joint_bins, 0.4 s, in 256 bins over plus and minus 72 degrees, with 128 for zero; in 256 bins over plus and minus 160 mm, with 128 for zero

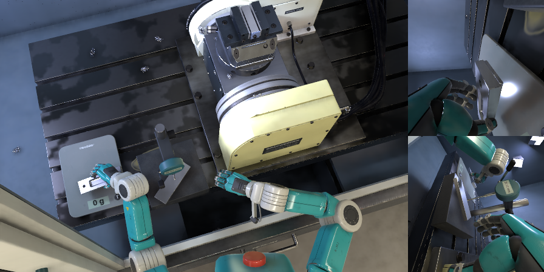R joints 78 49 -50 126 64 -68 7, 384 -59 81, 41 6 -91, 49 83 27, 55, tips 10 -2 82, 14 63 82, 3 63 82, -8 63 80, -19 64 70. L joints 67 14 -12 74 -17 -88 -3, 507 267 41, 0 56 -83, -98 -18 -12, 33, tips 10 -11 82, 13 -53 83, 3 -53 83, -8 -47 80, -18 -48 72. Torso joints 204. Camera 108 91 1200, 36 -11 -93, -28 -96 0

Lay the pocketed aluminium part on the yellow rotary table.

128 128 128 128 127 128 129 222 128 128 128 128 128 128 128 128 128 128 128 128 128 128 128 128 128 128 128 128 129 128 72 128 128 128 128 128 128 128 128 128 128 128 128 128 128 128 128
